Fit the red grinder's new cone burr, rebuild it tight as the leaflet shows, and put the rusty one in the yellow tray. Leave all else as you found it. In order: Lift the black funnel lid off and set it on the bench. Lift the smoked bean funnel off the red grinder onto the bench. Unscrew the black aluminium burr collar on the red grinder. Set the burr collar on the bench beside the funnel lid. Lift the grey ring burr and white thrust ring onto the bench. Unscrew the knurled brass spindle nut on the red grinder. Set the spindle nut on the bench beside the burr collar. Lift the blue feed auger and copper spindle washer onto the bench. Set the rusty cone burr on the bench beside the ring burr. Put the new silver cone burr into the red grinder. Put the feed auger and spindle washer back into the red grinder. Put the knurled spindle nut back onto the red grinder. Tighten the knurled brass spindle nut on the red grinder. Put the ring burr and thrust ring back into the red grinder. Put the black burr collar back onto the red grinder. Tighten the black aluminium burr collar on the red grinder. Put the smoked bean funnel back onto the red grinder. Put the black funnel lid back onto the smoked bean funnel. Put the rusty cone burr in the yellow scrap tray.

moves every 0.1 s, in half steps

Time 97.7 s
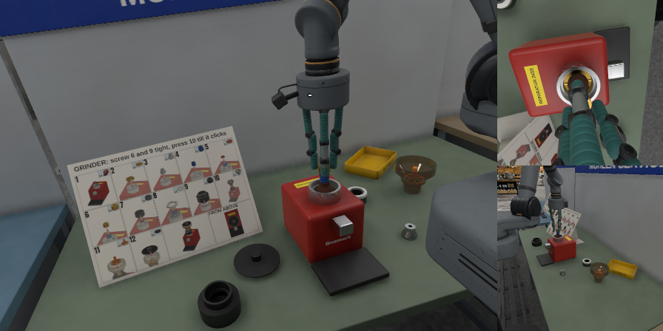C526 R531579405500600500569500428032e568465383

R500500500500610500483e500500500
R500500500500568500500
hold
R500500500500504500500
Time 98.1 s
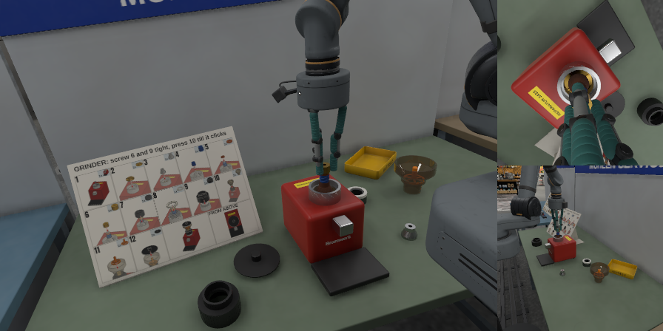C526 R531579405500600500534500406024e568465383

R501500498
hold
hold
hold
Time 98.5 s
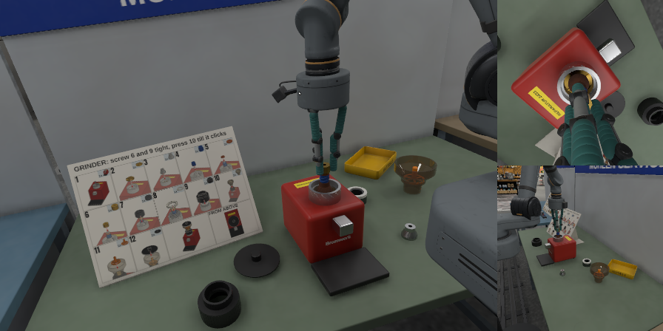C526 R531579405500600500534500406023e568465383

R501500498500490500500
R501500498500450500500
R501500498500406500500
R501500498500384500500
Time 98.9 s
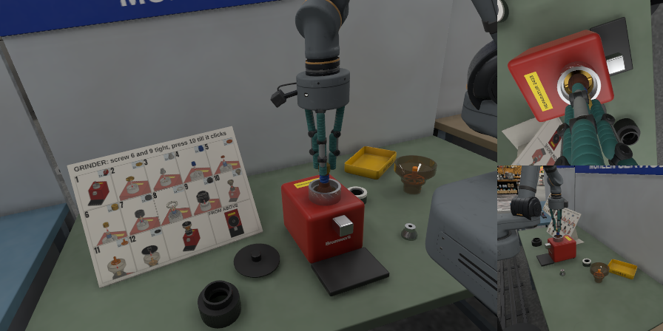C526 R531579405500600500566500424023e569465383

R501500498500382500500
R501500498500380500500
R501500498501380498500
R501500498501382498500
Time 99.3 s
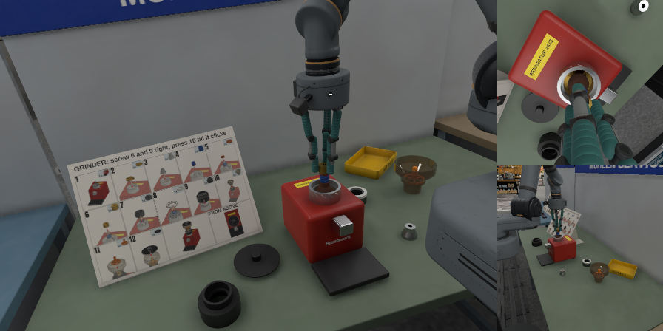C526 R531579405500600500599500516023e570466383

R501500498500382500500
R500500500498382499500
R500500500499382498500
R500498500501382498500
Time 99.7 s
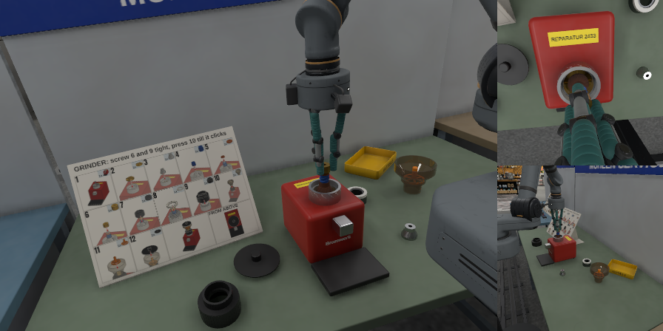C526 R531579405500600500550500587023e571467384

R500498500500380500500
R500498500500382500500
R500498500501382498500
R500498500501382498500
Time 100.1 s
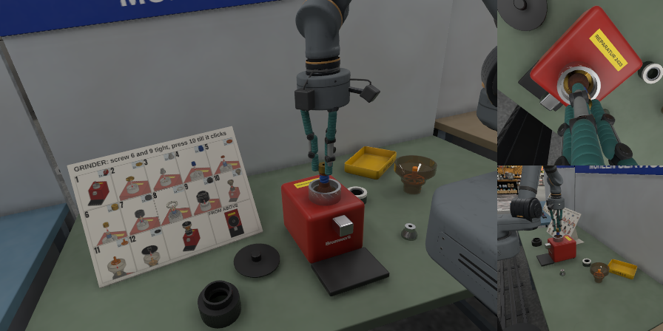C526 R531579405500600500464500593023e571467384

R500498500500380500500
R500498500500380500500
R500498500501380498500
R498498499501380498500
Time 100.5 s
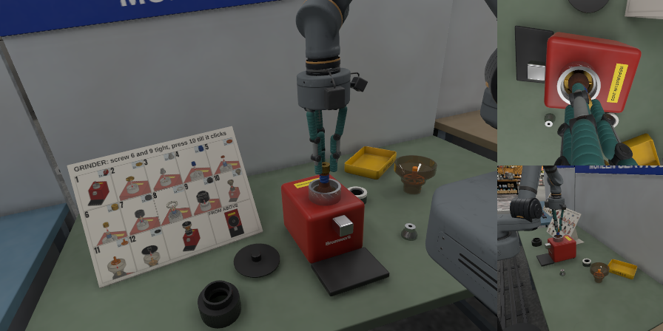C526 R531579405500600500404500529023e572467384

R498498499500382500500
R498498499500382500500
R498498499500390500500
R498500499500430500500
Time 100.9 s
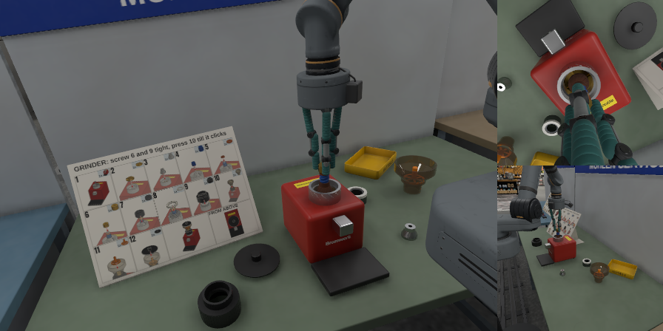C526 R531579405500600500413500450023e572468384

R498500499500474500500
hold
hold
R498500499500500500510
R498500499500500500509
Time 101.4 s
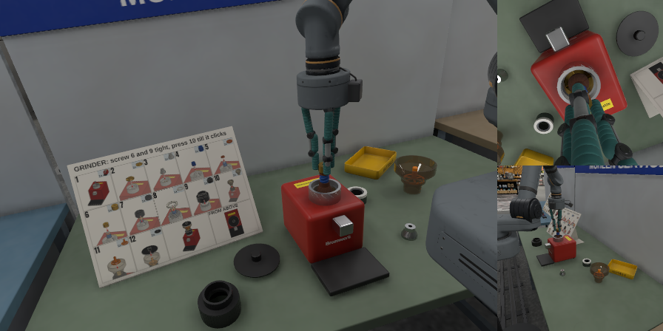C526 R531579405500600500416500445024e572468384

hold
hold
R502500501500510500500
R502500499500550500500
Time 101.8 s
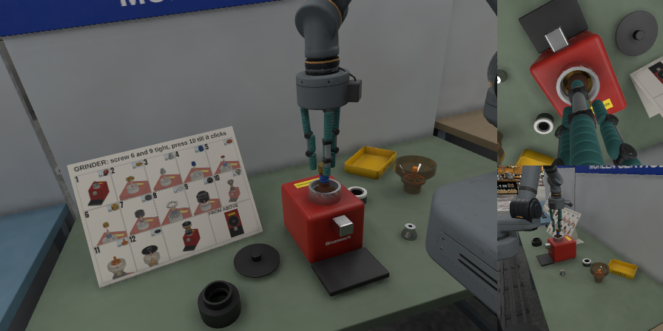C526 R531579405500600500415500448032e572468384

R501500498500594500500
R500500500500616500500
R499500502500618500500
R500500500500620500500
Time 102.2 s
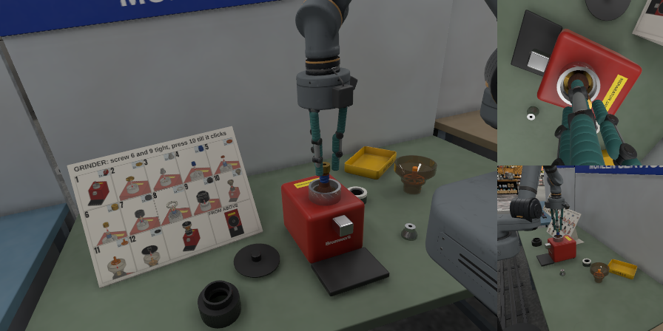C526 R531579405500600500403500524032e572467384

R500500500500618500500
R500500500500618500500
R500500500500618500500e502500501
R500500500500618500500
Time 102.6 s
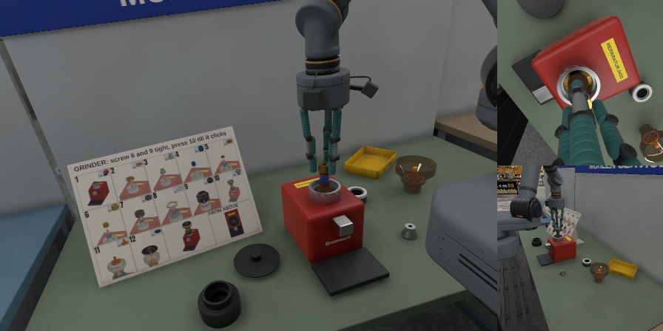C526 R531579405500600500458500591032e571467384

R500500500500618500500
R500500500500620500500
R498500499500618500500
R500500500500618500500
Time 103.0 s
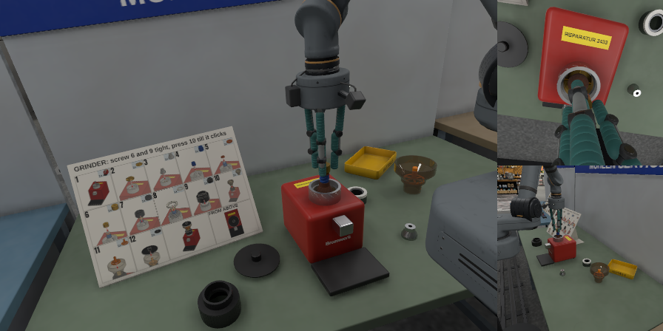C526 R531579405500600500545500589032e571467384

R501500498502618501500
R500500500502620501500
R500500500500620500500
R500500500500620500500
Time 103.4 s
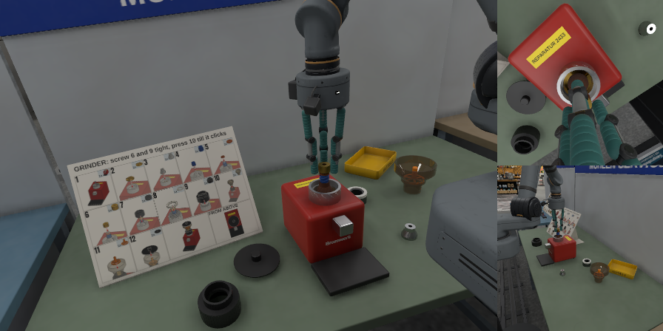C526 R531579405500600500598500521032e570466383

R500500500500620500500
R500500500502618501500
R500500500502618501500e501500498
R500498500500620500500
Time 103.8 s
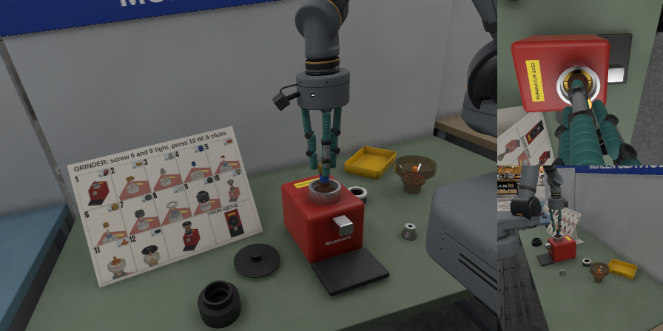C526 R531579405500600500578500437032e569465383

R502498501500612500483
R500500500500570500500
R498502499500524500500
hold
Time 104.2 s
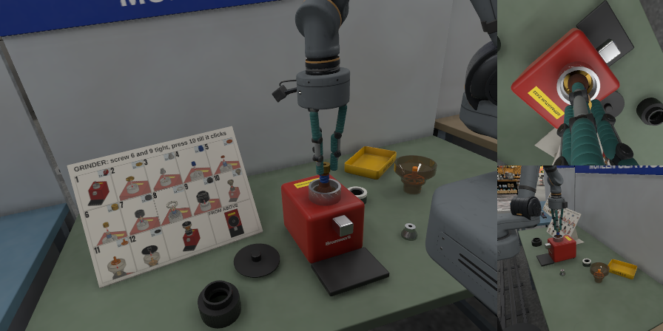C526 R531579405500600500534500406024e569465383

hold
hold
hold
hold
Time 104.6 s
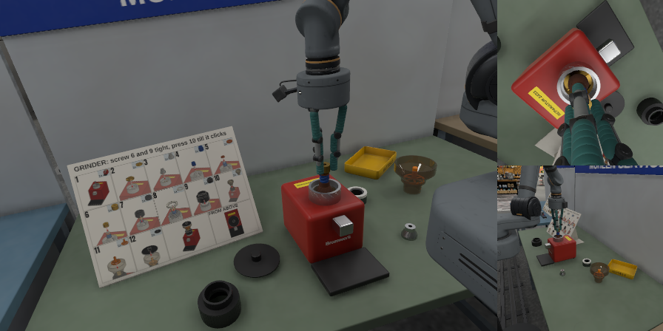C526 R531579405500600500534500406023e569465383

R498500499500492500500
R498500499500450500490
R498500499500404500500
R498500499500384500500
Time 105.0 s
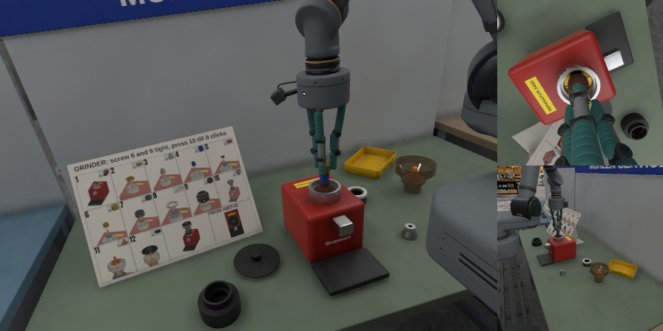C526 R531579405500600500565500424023e569465383

R498500499500380500500
R499500498500380500500
R499500498500382500500
R501500498500382500500
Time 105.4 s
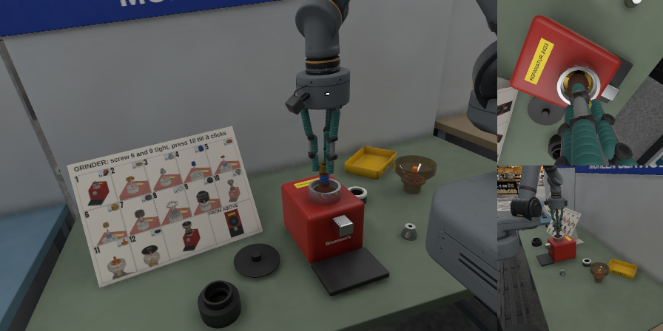C526 R531579405500600500600500504022e570466383

R501500498500382500500
R501500498501380498500
R501500498501382498500
R501500498498380499500
